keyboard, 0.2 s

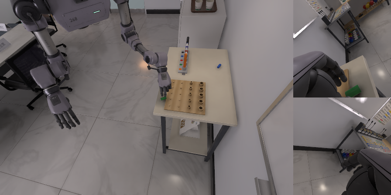R -422 607 419, 0 100 0, 52 0 -86, 96, tips 15 -12 123, 26 105 124, 5 106 125, -16 106 122, -40 102 103. L 30 787 684, 6 99 -9, -7 9 99, 29, tips 15 -25 124, 22 -69 125, 5 -69 125, -11 -40 66, -27 -37 59. Base. Camera 849, -8 77 63, 100 10 0

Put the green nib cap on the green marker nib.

L> d1 f12 s9 k1 q1
